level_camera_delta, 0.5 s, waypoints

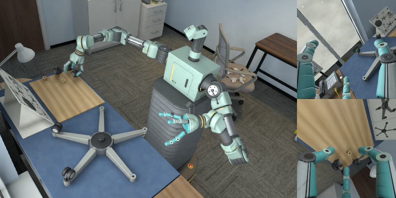R -393 982 1323, -37 93 -1, -87 -34 35, 67, tips 0 -41 147, 36 21 146, -36 21 146. L 182 805 732, -97 8 -22, -22 4 97, 142, tips 0 82 147, 71 -41 147, -71 -41 147. Base. Camera 1172, 8 66 75, 99 -12 0

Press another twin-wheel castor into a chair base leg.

R492557624516560494501t500500500i501500500m499500500 L499500500m500500500 B500500500
